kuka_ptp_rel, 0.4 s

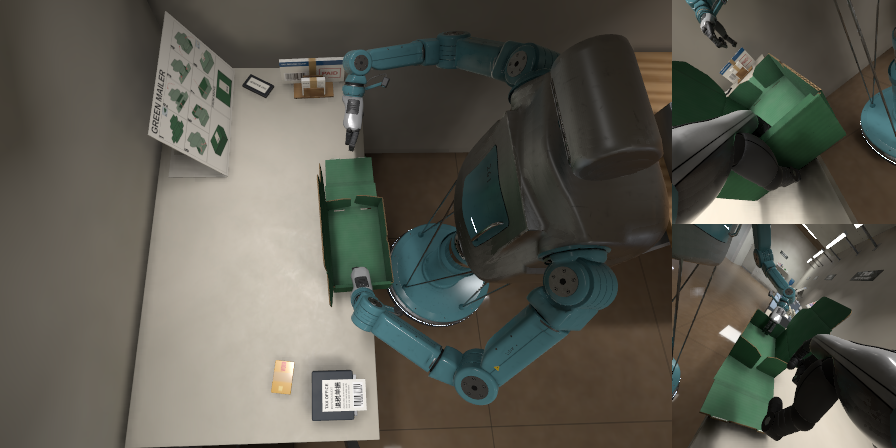R joints 26 48 -22 92 100 -75 -66, 424 -251 149, -1 27 -96, 20 94 26, 31, tips 16 15 107, 16 79 108, 6 44 74. L joints 32 37 -50 88 75 -59 -56, 410 157 15, 1 1 -100, -13 99 1, 14, tips 14 -28 125, 20 -53 123, 5 -60 123. Torso joints 383. Base. Camera 520 364 1218, -3 -32 -95, -100 2 3

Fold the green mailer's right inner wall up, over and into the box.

R: PTP_REL {A1 -0.27, A2 1.21, A3 1.23, A4 -3.50, A5 1.53, A6 -1.82, A7 -3.28}
R: GRIP(30.9)
L: PTP_REL {A1 0.00, A2 -0.01, A3 -0.01, A4 0.03, A5 -0.04, A6 0.00, A7 0.05}
L: GRIP(0.0)
